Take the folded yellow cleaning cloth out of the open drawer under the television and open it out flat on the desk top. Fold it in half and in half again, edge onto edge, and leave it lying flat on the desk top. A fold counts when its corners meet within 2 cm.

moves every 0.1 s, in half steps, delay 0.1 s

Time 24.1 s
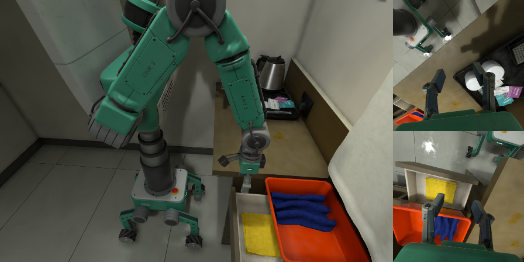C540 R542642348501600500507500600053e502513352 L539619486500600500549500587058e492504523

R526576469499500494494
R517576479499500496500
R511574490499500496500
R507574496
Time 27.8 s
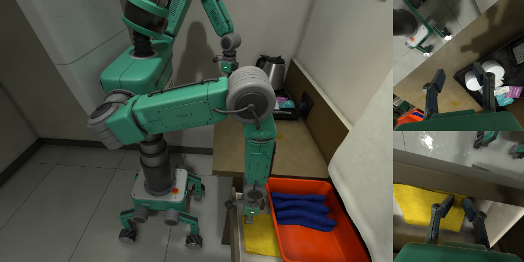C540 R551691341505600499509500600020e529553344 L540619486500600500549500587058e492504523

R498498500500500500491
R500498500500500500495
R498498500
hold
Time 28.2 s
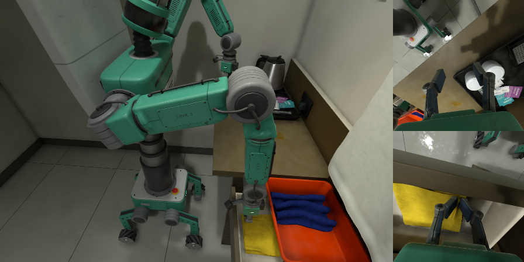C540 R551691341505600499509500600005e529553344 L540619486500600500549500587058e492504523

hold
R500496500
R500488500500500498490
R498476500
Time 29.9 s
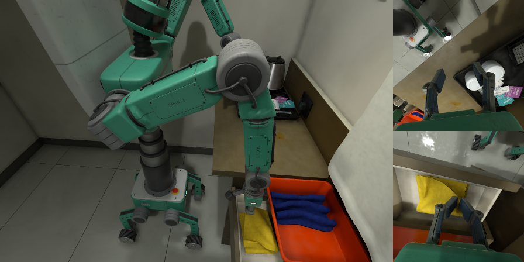C540 R549673341504600500508500600005e522537344 L540619486500600500549500587058e492504523

R492398500501500506500
R496398499501500504500 L500496498499500498500
R498398501 L501496496497500495500
R499396504 L504496493497500493500
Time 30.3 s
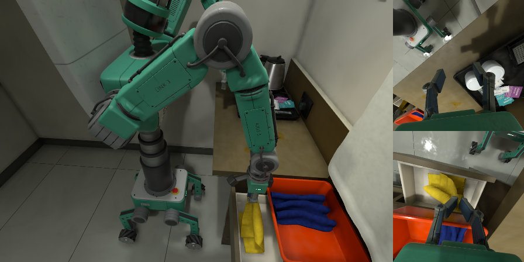C540 R548653342501600500508500600005e511522346 L540619486500600499549500587058e492504523

R499396506 L504496491497498493500
R498396508 L507494487497498493500
R500396510 L508492485497500495500
R499398512 L510492484497500495500
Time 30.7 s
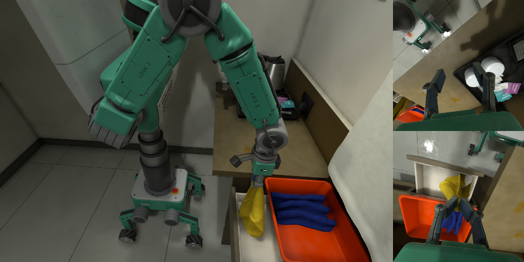C540 R548631343501600500508500600005e497509349 L541618484505600497548500588058e491503522

R499398512 L512492482497500493495
R501398515 L513492480496500491500
R502398517 L514492477495498488500
R503396521500500498500 L518490469492498484500
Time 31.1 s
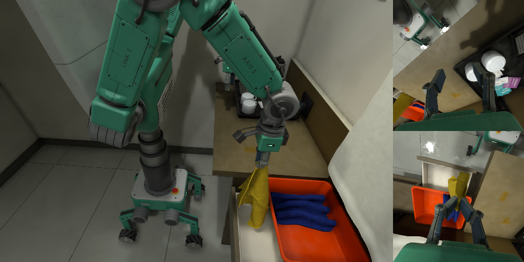C540 R549610345501600500508500600005e483500352 L544617481509599495548500588058e491503520

R504394526501500496500 L523488462491498479494
R507392532 L529484455489498479500
R512396538501500496500 L530484452489498479500
R515408543 L531482448489498479500
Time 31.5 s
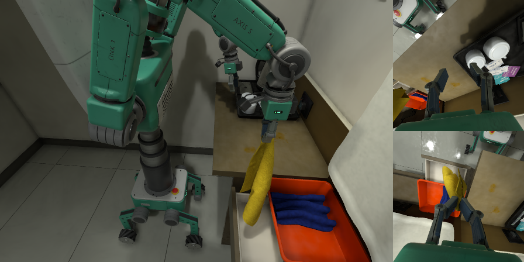C540 R550588351503600500508499600005e472496356 L549615473522597489546499589047e490500513

R516420545501502496500 L530482443489498477493
R522434553499504494500 L528482441488496474500
R531446559500504492500 L524482440486496472496
R545456570502506492500 L522480435487498470500
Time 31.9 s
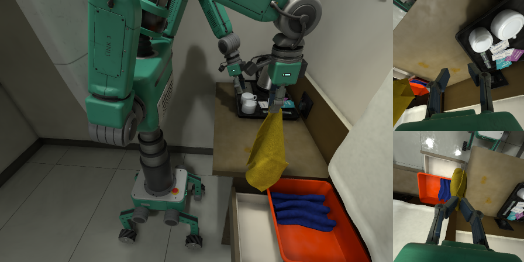C540 R554571361506600500509500600005e468495362 L556612462538591482544499590040e488498499

R553464572501506494500e540516522 L520480435486498472500
R536478548501504496500e532512505 L510488457490498481500
R512490517501502496500e514504495 Le500504484
R498496501 L498496500
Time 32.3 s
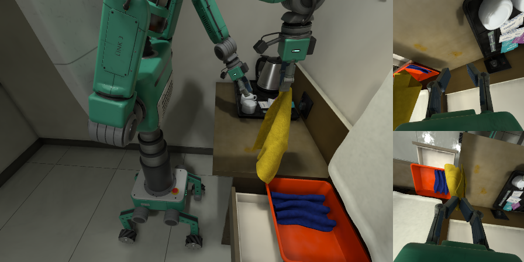C540 R563564374510600499513499599005e473498367 L560609450554581476542499591037e482498478

Le514500526
hold
L498498501e514500520
Le514500520
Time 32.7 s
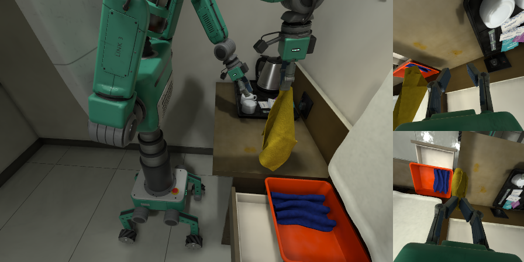C540 R563564374511599500513499599005e473497366 L560609450555580476542499591037e483498481

hold
Le511502515
hold
Le514502520
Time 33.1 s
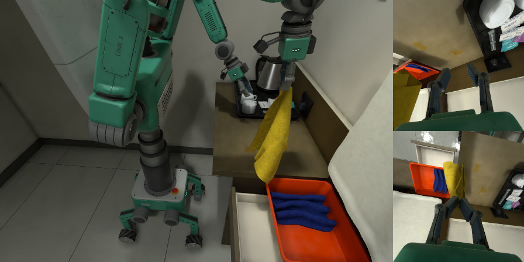C540 R563564374511599500513499599005e473497366 L560609450555580476542499591037e485497485

Le513504522
Le515504524
Le515504522
Le516504526
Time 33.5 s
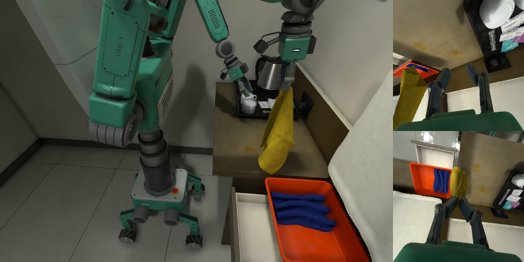C540 R563564374511599500513499599005e473497366 L560609450554580476542499591037e487498489

Le521506534
Le525510541
R512492517500502498500 L501494486497500493496e543520562
R540486548499506496500e541518510 L505488460492500482500e565536571
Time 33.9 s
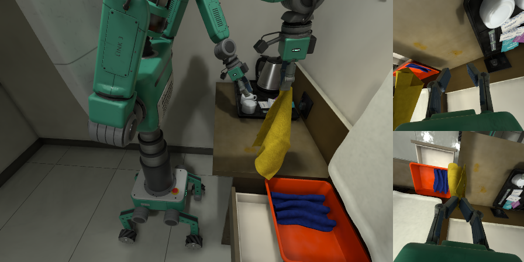C540 R563563374511599500513499599005e473497366 L560609450555580476542499591037e490499496

R560486570499508494500e557526509 L509484445488498474500
R560492570502508492500e560530508 L509482443486496474500
R551496561502508492500e555530509 L503482445488498474500
R546494558502508492500e555532511 L498482448489498477490
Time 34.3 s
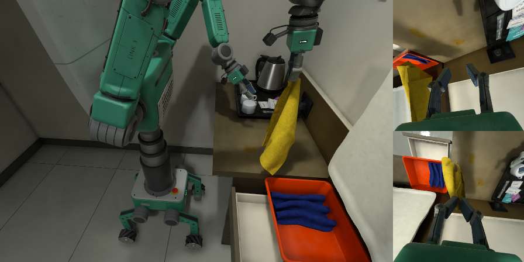C540 R574562386514599499518499598005e482502369 L562607440566569472540499591033e502506506

R545496552502508492500e553532510 L497486454489498479500
R545500546502506492500e552536508 L498488458489498479500
R537500535502506492500e543532510 L498490467492500482500
R523498524e530524513 L497492477495500488500
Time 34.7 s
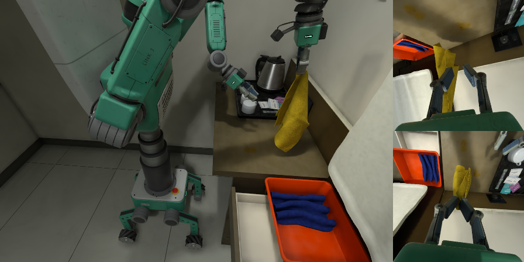C540 R584562398519598499523497597005e493508371 L562605431577556468539500592023e509510502

R509496512 L495492486496500493500
R501498504
L499498498
hold
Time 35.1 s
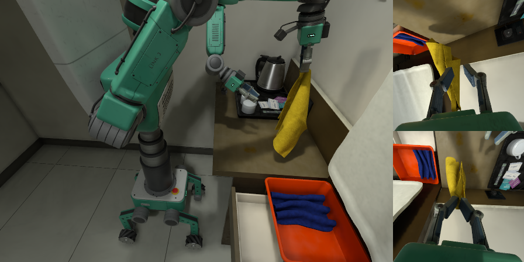C540 R588562402521598499525496597005e496511373 L562604428580550466539500592023e511512500

hold
hold
hold
hold
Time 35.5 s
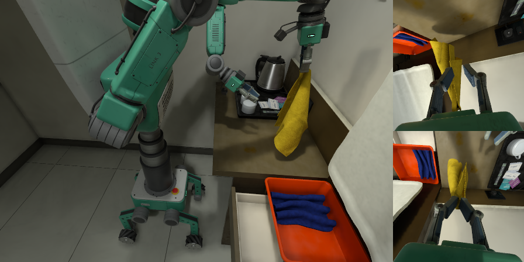C540 R588562402521598499524496597005e496511373 L562604427580550466539500592023e511512500

hold
hold
hold
hold
